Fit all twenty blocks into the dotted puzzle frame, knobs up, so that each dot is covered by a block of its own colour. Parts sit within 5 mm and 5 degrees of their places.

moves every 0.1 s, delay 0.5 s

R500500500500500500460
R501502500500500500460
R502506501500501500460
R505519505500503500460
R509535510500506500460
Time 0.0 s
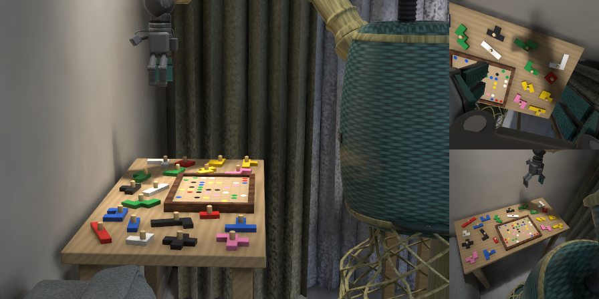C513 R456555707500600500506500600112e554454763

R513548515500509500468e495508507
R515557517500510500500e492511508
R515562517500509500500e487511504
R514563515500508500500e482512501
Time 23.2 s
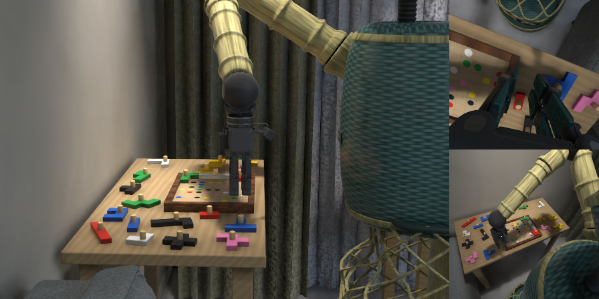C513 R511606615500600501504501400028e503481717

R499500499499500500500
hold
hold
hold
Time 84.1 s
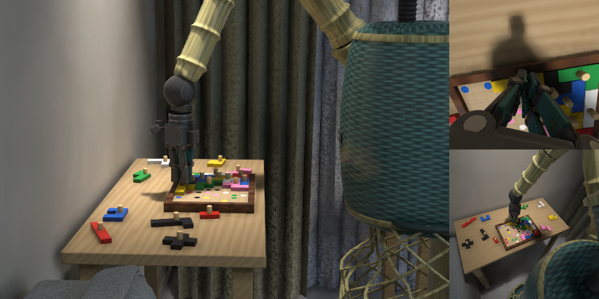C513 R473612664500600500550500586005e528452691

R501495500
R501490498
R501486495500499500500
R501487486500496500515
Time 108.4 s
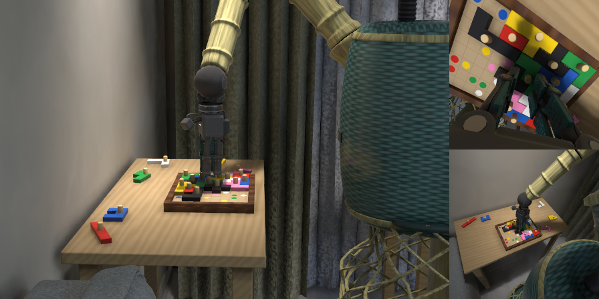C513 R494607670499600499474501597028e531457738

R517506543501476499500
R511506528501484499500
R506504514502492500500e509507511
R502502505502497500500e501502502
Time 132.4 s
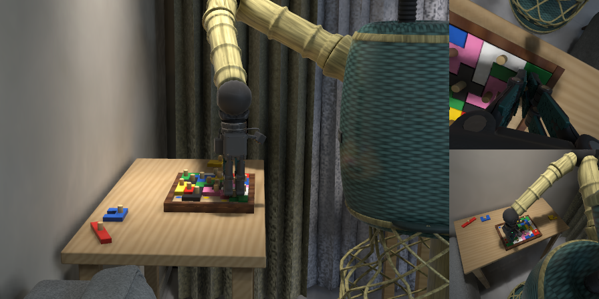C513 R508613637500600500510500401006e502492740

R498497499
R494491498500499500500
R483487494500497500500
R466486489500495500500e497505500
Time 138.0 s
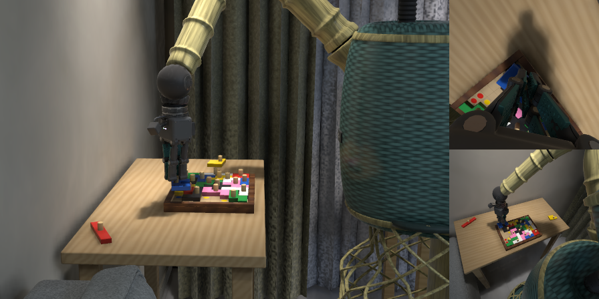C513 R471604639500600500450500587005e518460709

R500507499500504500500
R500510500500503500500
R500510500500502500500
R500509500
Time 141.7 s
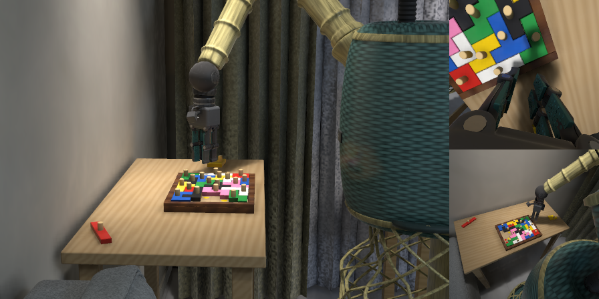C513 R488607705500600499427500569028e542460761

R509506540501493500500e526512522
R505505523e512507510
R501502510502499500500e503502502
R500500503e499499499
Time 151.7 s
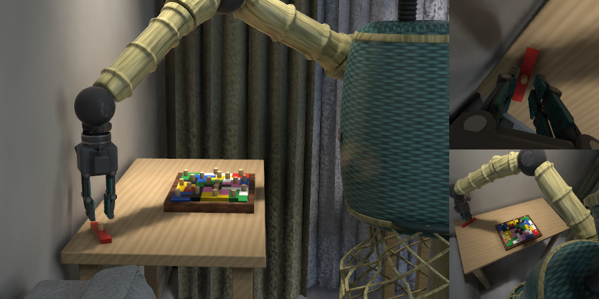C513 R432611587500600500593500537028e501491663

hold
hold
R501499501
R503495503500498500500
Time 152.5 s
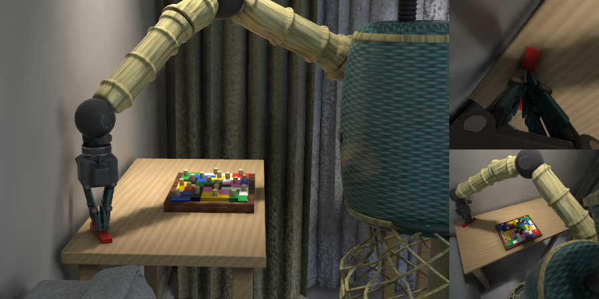C513 R432617587500600500593500537005e500494662

R547480534500476499500e515465542
R549491535500475499500e513472542
R550497536501475499500e512478540
R551499536501474499500
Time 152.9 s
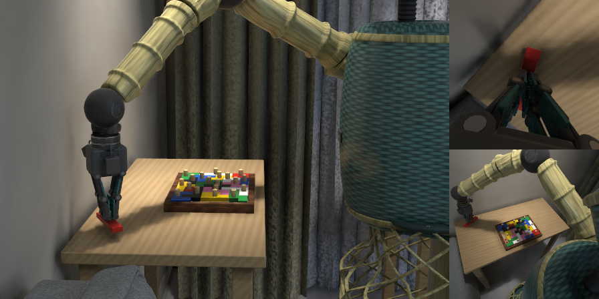C513 R438610591499600500588500547005e502488666

R550500536500474499500
R550501537500474498500e511486539
R549501536501475499500e511489538
R544502532501477499500
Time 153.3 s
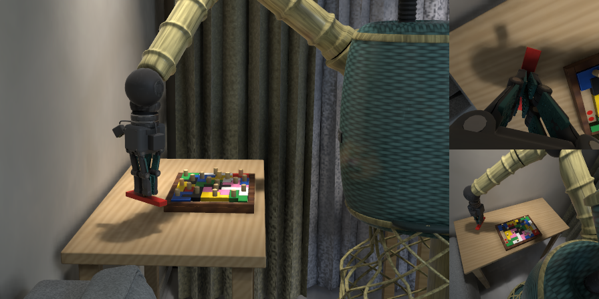C513 R458602606499600500566501575005e509471684

R537503526501481499500
R524504517501487499500
R513503509500493499500
R505502503
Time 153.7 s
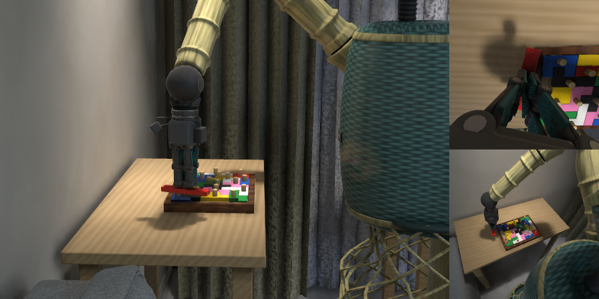C513 R480602622499600499532501595005e515463700

hold
R500500500
hold
R500500500
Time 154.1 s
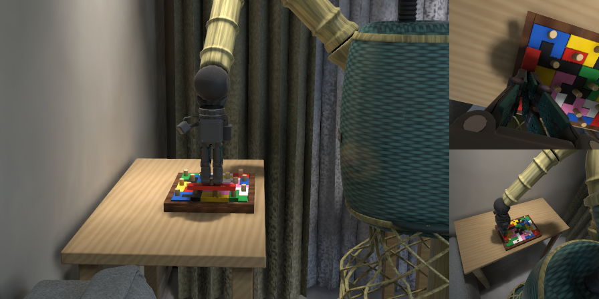C513 R494604632500600500508500600005e520459711

R500504500
R501508499500501500500e496503495
R501510499e495504493
R500511500e495504492
R500510500e496504493
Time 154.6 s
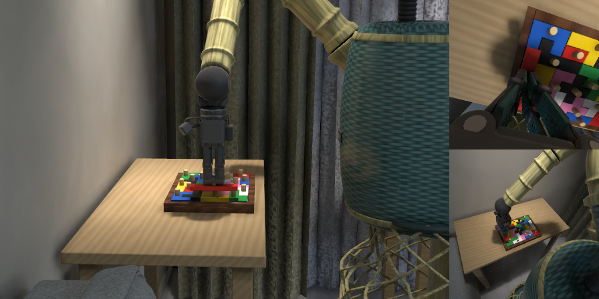C513 R495604632500600500507500600005e520460712

R500509500e497504494
R501507500e497503495
R501505499e497502496
R500504499e498502496
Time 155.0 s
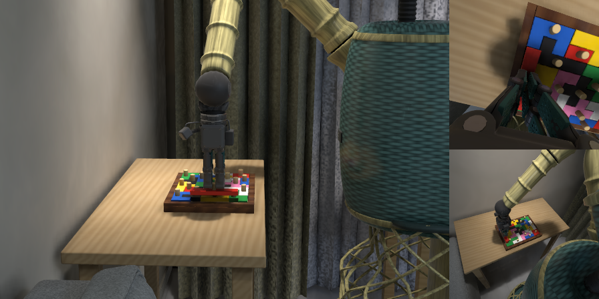C513 R495608632500600500508500600005e518461710

R500504500e499502497
R500503500e499501498
R500502500e499501498
Re500500499
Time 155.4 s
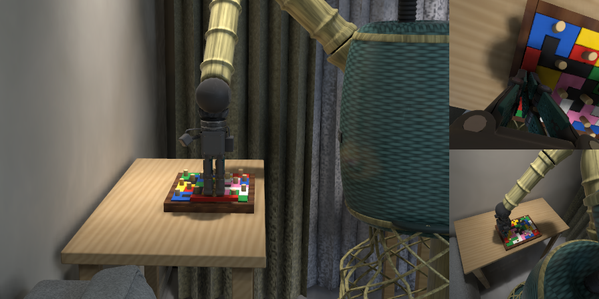C513 R495611632500600500508500600005e516462708

R500501500500501500500
hold
hold
R500501500500500500510
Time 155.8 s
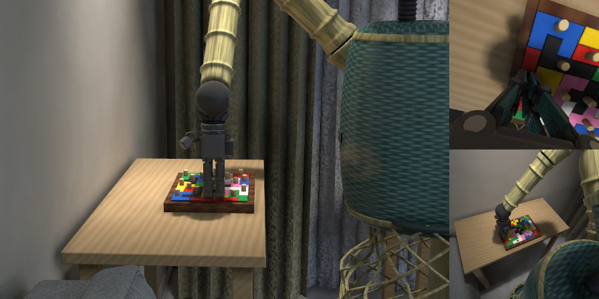C513 R495613632500600500508500600005e516463706

R500501499500500500507
hold
hold
R500499500
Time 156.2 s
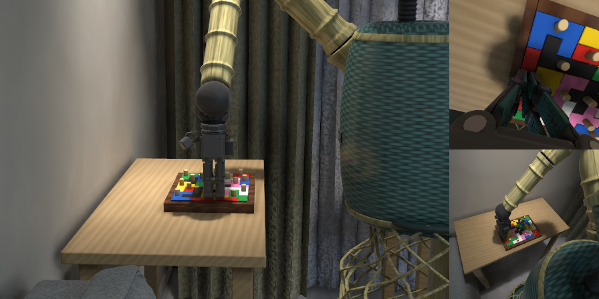C513 R495613632500600500508500600005e516463706

hold
R500498500
R500495500
R500487500e504496509
R500475500e509492516
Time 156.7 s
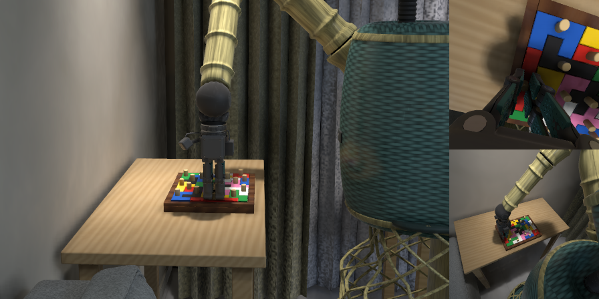C513 R495613632500600500508500600013e516463706

R500464501500500500540e515488523
R500457503501500500540e519487527
R499454509500500500540e521487532
R497453517500500500540e524487539
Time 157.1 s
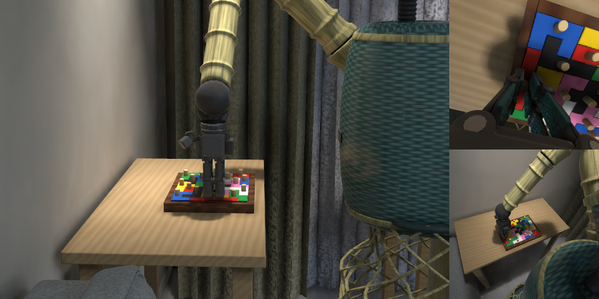C513 R495612632500600500508500600013e516462706

R496455523500500500540e524490540
R495461524500500499540e522494537
R496471519501500499519e517496528
R498484511
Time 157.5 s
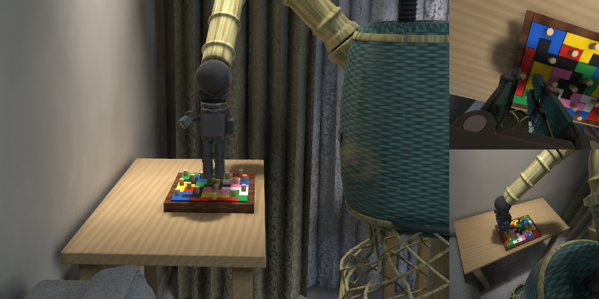C513 R495598633500600500508500600034e523457715

R498493505
hold
R500500500500500500500
hold
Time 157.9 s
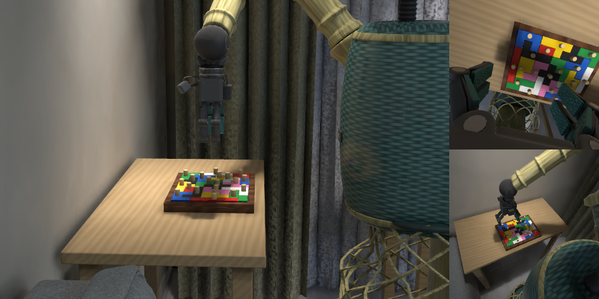C513 R493578641499600499508501600109e533452733

R500500500
hold
hold
hold
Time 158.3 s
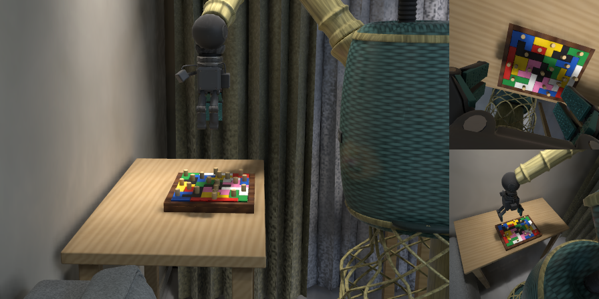C513 R493574645500600500508500600112e536452737

hold
hold
hold
hold
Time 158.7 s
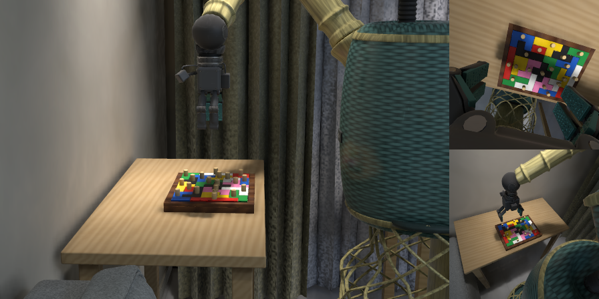C513 R493574645500600500508500600112e536452737

hold
hold
hold
hold
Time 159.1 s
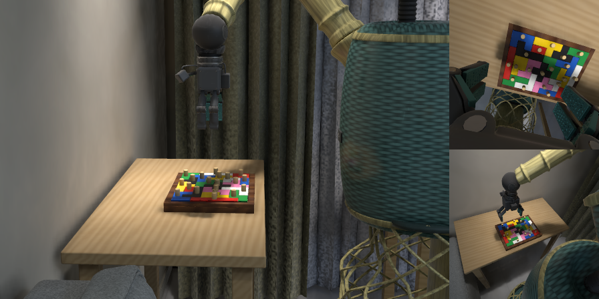C513 R493574645500600500508500600112e536452737

done
